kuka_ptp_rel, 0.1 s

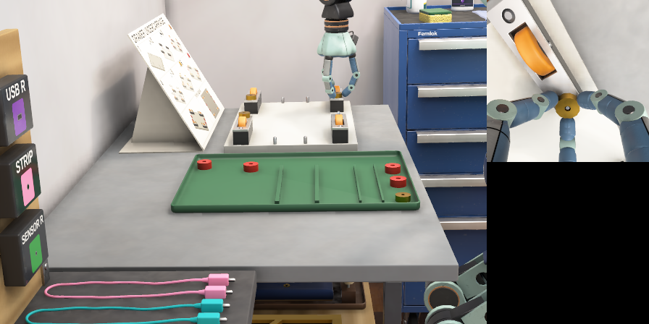R joints 33 22 105 8 44 -164, 384 -257 830, 0 -1 -100, -59 81 -1, 25, tips 0 -21 147, 17 10 147, -18 10 147. Torso joints 159. Base. Camera 217 1754 1238, 19 -94 -28, -98 -19 -4

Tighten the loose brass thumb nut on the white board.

GRIP(7.0)
SET_thumb({thumb_x 0.0, thumb_y 2.3, thumb_z -0.8})
SET_index({index_x -2.7, index_y -1.6, index_z -1.4})
SET_middle({middle_x 2.5, middle_y -1.4, middle_z -1.1})
